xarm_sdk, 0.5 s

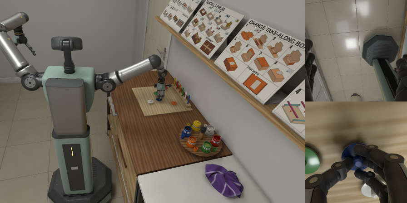R 306 -680 40, -7 0 -100, -99 -10 7, 13, tips 0 -13 144, 23 5 145, 0 17 147, -23 3 145. L 490 413 319, 0 0 -100, 0 -100 0, 126, tips 0 76 145, 23 -74 147, 0 -74 147, -23 -74 147. Base. Camera -1219 -258 1104, 79 -19 -58, -15 -98 12
right.set_servo_cartesian([305.8, -679.9, 40.0, 176.3, 0.2, -84.4])
right.set_gripper_position(85)
right.move_thumb(0.0, -12.8, 143.6)
right.move_index(23.0, 4.9, 144.7)
right.move_middle(0.0, 17.4, 146.8)
right.move_ring(-23.0, 2.8, 144.8)
left.set_servo_cartesian([489.9, 412.7, 319.0, 180.0, 0.1, 0.0])
left.set_gripper_position(850)
left.move_thumb(0.0, 75.7, 144.9)
left.move_index(23.0, -74.1, 146.5)
left.move_middle(0.0, -74.1, 146.5)
left.move_ring(-23.0, -74.1, 146.5)
base.move(0.0, 0.0, 0.0)

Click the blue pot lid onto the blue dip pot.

right.set_servo_cartesian([257.8, -692.7, 102.6, 176.3, 0.2, -84.4])
right.set_gripper_position(0)
right.move_thumb(0.0, -6.7, 141.2)
right.move_index(23.0, 3.6, 145.2)
right.move_middle(0.0, 10.4, 144.8)
right.move_ring(-23.0, 1.1, 144.5)
left.set_servo_cartesian([489.7, 412.9, 319.1, 180.0, 0.1, 0.0])
